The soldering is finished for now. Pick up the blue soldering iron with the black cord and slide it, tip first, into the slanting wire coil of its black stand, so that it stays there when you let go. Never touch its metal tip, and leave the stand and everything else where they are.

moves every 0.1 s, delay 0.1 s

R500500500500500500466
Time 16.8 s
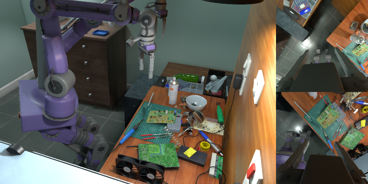C533 R511622486500600500542500409080e408550498 L533611586500600500542500409080e440583578

R499502498500499499500
R497506494501498499500
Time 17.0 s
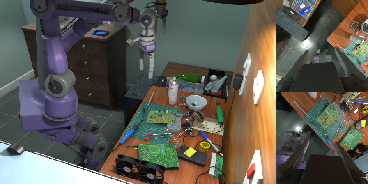C533 R511622486500600500542500409079e408550498 L533611586500600500542500409080e440583578

R493513489501495498500
R490520483502493496500
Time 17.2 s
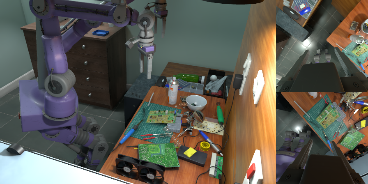C533 R510624484501600501544500410051e407550498 L533611586500600500542500409080e440583578

R486527477503491495500
R484532473503490494500
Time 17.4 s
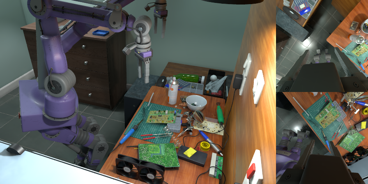C533 R508629480505600503549500413046e405551499 L533611586500600500542500409080e440583578

R483536472503489494500
R483537472504489495500
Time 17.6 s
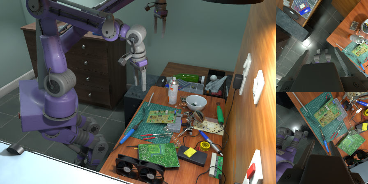C533 R504636474509599506556500417046e403551502 L533611586500600500542500409080e440583578

R483538473504488495500
R484539474504488495500
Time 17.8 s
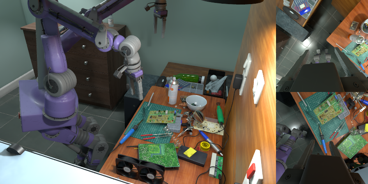C533 R500645468512599510563500422046e403551504 L533611586500600500542500409080e440583578

R485540476505487495500
R486541478506487495500
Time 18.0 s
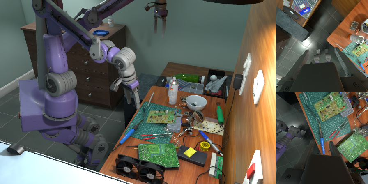C533 R497653462515598515570500429046e407551505 L533611586500600500542500409080e440583578

R489538483506487495500
R493532490505489496500
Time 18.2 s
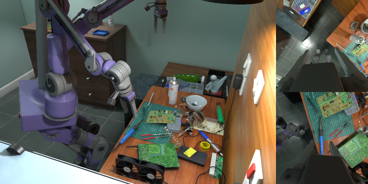C533 R494662458518596521577500436046e415551502 L533611586500600500542500409080e440583578

R496522495503491497500
R498514498502494498500
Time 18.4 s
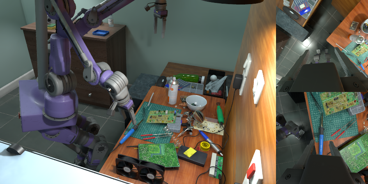C533 R493669456519595526582500442046e422551497 L533611586500600500542500409080e440583578

R500507500501497499500
hold
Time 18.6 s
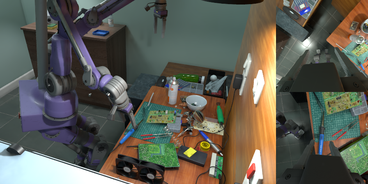C533 R492671456519594528584500445046e426552494 L533611586500600500542500409080e440583578

R500500500
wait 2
R500504500
